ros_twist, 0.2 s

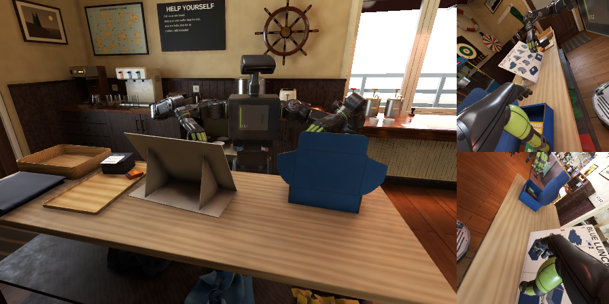R 385 -261 154, 9 -5 -99, 47 88 0, 66, tips 15 6 125, 21 87 126, 4 87 125, -13 88 121, -27 89 109. L 394 271 189, 5 -20 -98, -24 95 -20, 96, tips 15 12 123, 21 -106 124, 4 -107 125, -13 -107 121, -28 -104 102. Base. Camera 1380 -9 518, -93 -10 -36, -10 100 -1

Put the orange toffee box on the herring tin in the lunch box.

right_twist: {linear: {x: -0.003, y: -0.004, z: 0.000}, angular: {x: 0.00, y: 0.00, z: 0.00}}
right_gripper: {position: 0.066}
right_thumb: {thumb_x: 0.000, thumb_y: 0.000, thumb_z: 0.000}
right_index: {index_x: 0.000, index_y: 0.000, index_z: 0.000}
right_middle: {middle_x: 0.000, middle_y: 0.000, middle_z: 0.000}
right_ring: {ring_x: 0.000, ring_y: 0.000, ring_z: 0.000}
right_little: {little_x: 0.000, little_y: 0.000, little_z: 0.000}
left_twist: {linear: {x: -0.003, y: -0.005, z: 0.002}, angular: {x: 0.00, y: 0.00, z: 0.00}}
left_gripper: {position: 0.096}
left_thumb: {thumb_x: 0.000, thumb_y: 0.000, thumb_z: 0.000}
left_index: {index_x: 0.000, index_y: 0.000, index_z: 0.000}
left_middle: {middle_x: 0.000, middle_y: 0.000, middle_z: 0.000}
left_ring: {ring_x: 0.000, ring_y: 0.000, ring_z: 0.000}
left_little: {little_x: 0.000, little_y: 0.000, little_z: 0.000}
cmd_vel: {linear: {x: -0.064, y: -0.296}, angular: {z: -0.11}}
